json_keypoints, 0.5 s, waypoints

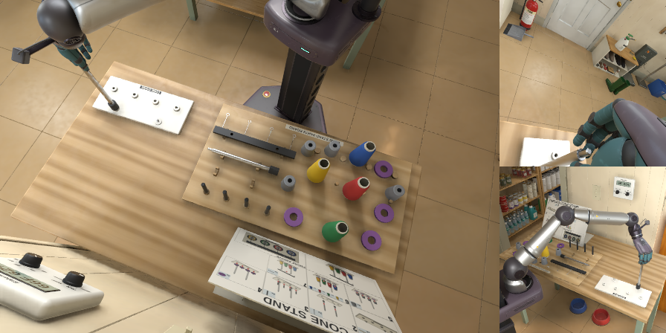R 660 -305 240, 0 0 -100, -8 -100 0, 13, tips 12 31 124, 21 63 125, 4 55 125, -13 55 122, -27 56 109. Base. Camera 764 361 871, -27 -20 -94, -65 76 2
{"arm": {"points": [660.2, -305.3, 359.9, 661.4, -288.6, 240.0, 658.6, -321.4, 239.9], "thumb": [12.3, 31.0, 124.4], "index": [21.3, 62.6, 125.5], "middle": [3.9, 55.3, 124.6], "ring": [-12.8, 54.8, 121.8], "little": [-27.2, 56.3, 109.1]}, "base": [0.0, 0.0, 0.000]}

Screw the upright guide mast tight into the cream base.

{"arm": {"points": [658.4, -303.2, 359.7, 650.7, -297.4, 239.7, 665.9, -310.4, 239.8], "thumb": [15.1, 39.6, 123.5], "index": [21.3, 56.4, 125.2], "middle": [3.9, 54.8, 124.5], "ring": [-12.8, 51.0, 121.8], "little": [-27.2, 52.5, 109.0]}, "base": [0.0, 0.1, 0.000]}
